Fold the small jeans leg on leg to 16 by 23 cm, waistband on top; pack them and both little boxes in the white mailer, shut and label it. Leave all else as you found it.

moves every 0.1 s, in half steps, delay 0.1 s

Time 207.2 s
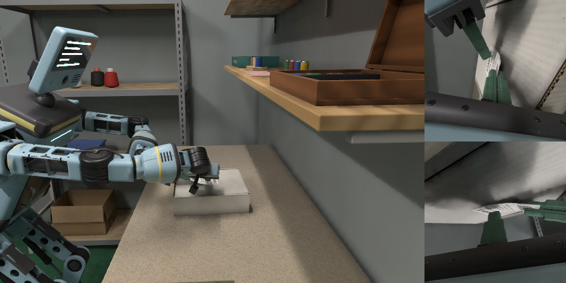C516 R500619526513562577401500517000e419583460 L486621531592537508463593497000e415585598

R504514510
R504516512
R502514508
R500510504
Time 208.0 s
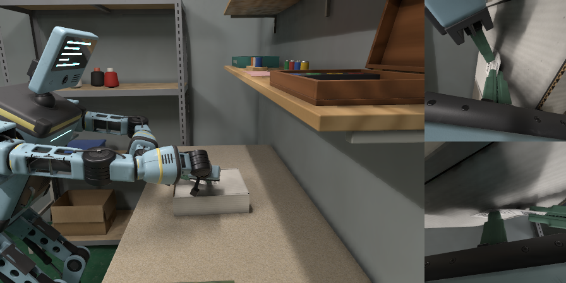C516 R501622528513562578401500517000e419584465 L486621531592537508463593497000e415585598

hold
L500498500500500500509
hold
hold
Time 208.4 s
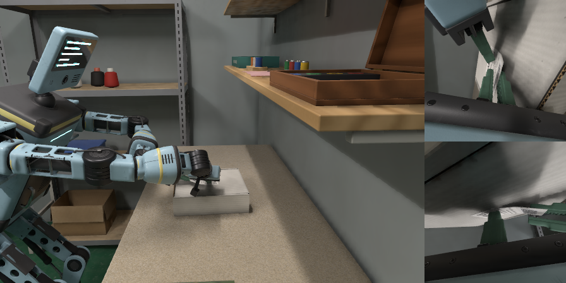C516 R501622528513562578401500517000e419584465 L487621531592537508463593497009e415585598

hold
hold
hold
hold
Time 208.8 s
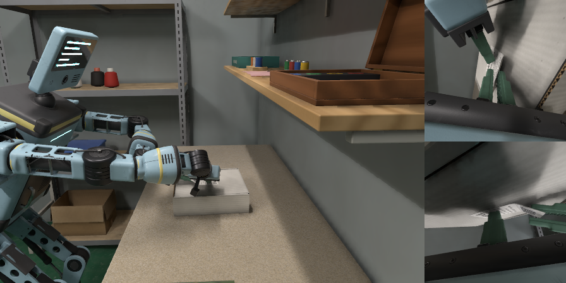C516 R501622529513561578401500517000e419584466 L486621531592537508463593497009e415585598

L492500500500500502500
L482502499500500506500
L478502497500500508500
L478500497500500508500
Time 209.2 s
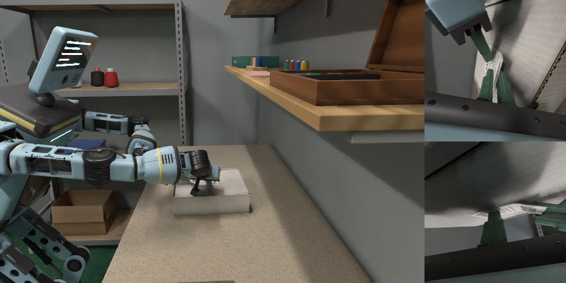C516 R501622529513561578401500517000e419584465 L484621531591540508460592497009e415584599

L478498497498500510500e502486502
L480496497498500514500e502484504
L484490499499500518500
L488484500499500520500
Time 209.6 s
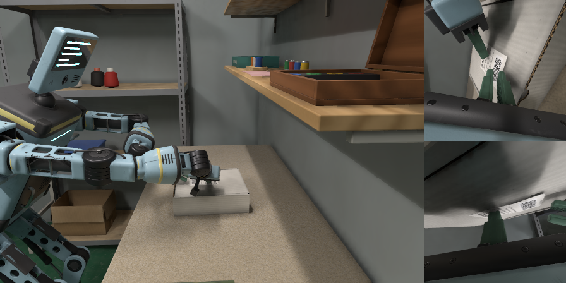C516 R501622529513561578401500517000e419584465 L479620530587548507452588496009e415582600

L494488500500500514500
hold
hold
hold
hold
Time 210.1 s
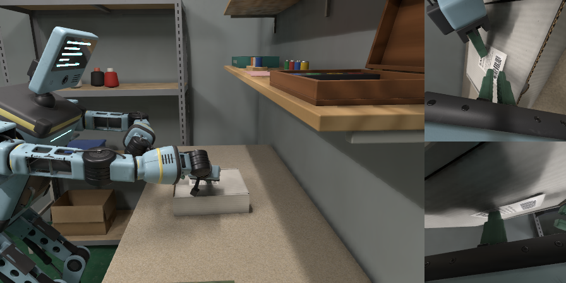C516 R501622529513561578401500517000e419584465 L477618530583555507445584496009e416580600

hold
L504502500
hold
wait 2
R499490484 L500500500500500500503
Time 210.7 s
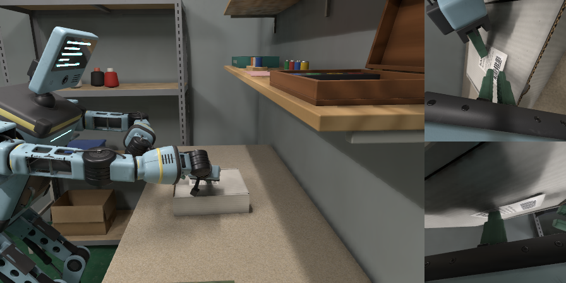C516 R501622529513561578401500517000e419584465 L478618530583555507445584495009e416580600

R495474468498500500514 L500500500500500500503
R495464458500500500507 L500500498500500500496
R491470454500500500503 L502498498
R490474446 L512494500498500504500
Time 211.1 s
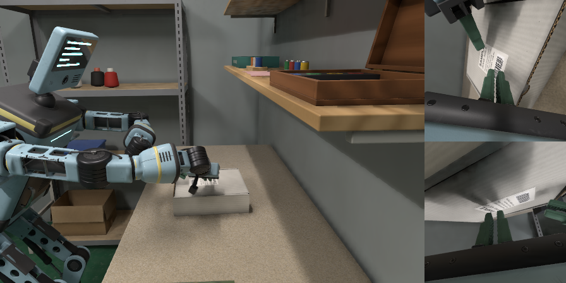C516 R500617522514562577401500517004e419582457 L478618530583555507445584496005e416580600

R490478438500500502506 L524490499498500508500
R488478432e488484440 L530488497500500510500
R484480427500498500506 L532490495500500510495
R480480427 L536492495498500510500
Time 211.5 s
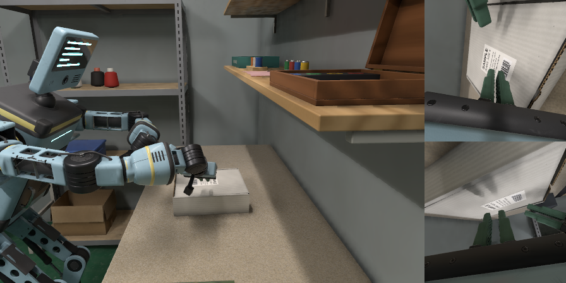C516 R497612508514562577402500517020e417580443 L483616530580560507441580495000e416579599

R478480431498500500510 L538496497500500510500
R476482433490502498500 L542500497500500510500
R472482437480502495509 L546502495498500508500
R472482439474502495500 L546506495500500506500
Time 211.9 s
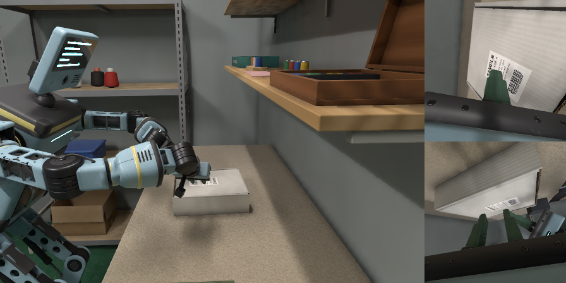C516 R492608492515566574402503518036e411577429 L492616529575566507434575494000e416578594

R472484441474502495509 L546510495500500506500
R470486443474504495500 L544512495498500506500
R470486447474504495508 L540512497500500504500
R472486453476502495500 L534512499500502504500
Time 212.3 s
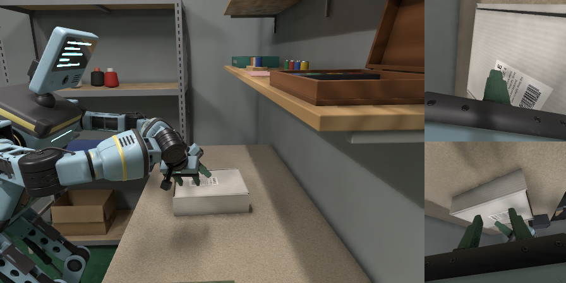C516 R485604480520578559402511520054e405570417 L502618528572570506431572493000e416578586

R471486455478502495508 L530514499
R471488459478502497500 L524520501
R471490465480502497506 L520524501
R471490469480502495500 L512522500
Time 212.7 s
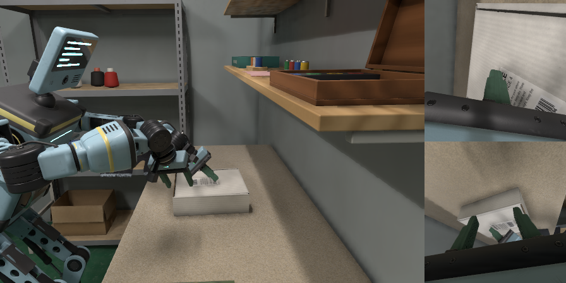C516 R478601470524587544403517519070e399565410 L509622528570571506429571494000e415580579

R473490473482502495500e479478481 L504514498
R483494483490502498500 L500506500
hold
hold
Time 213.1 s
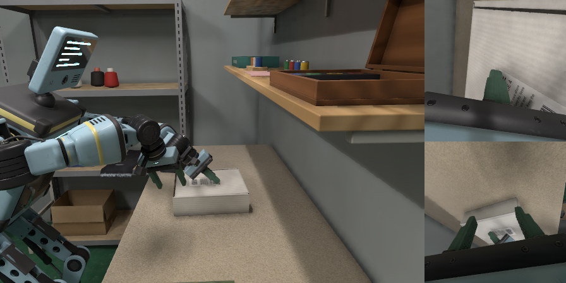C516 R473600466527590535404522519070e394561406 L510624528571570506430571494000e415581577

hold
L494506500
L486506500e504494514
L472508497
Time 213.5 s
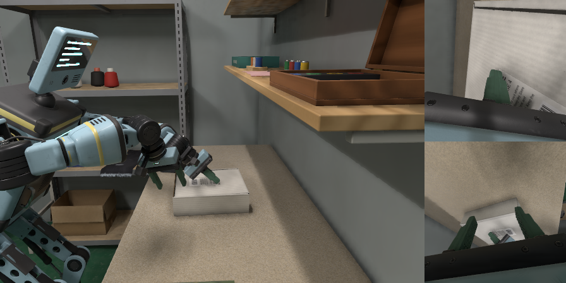C516 R474600465527590535404521519070e394561406 L509624528571570506430572494000e415582578

L458508497
L448508496
L444508494
L442508494
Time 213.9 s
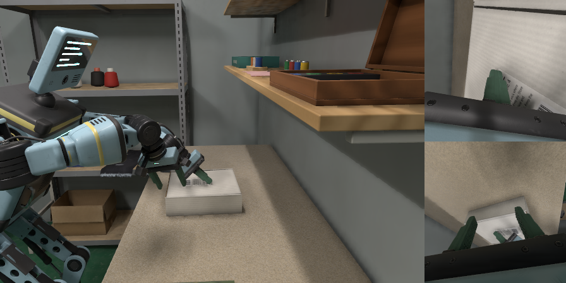C516 R474600466527590535404521519070e394561406 L501624527572570506431572494000e416581585

L442508494
L444508496
L450508496
L460508497
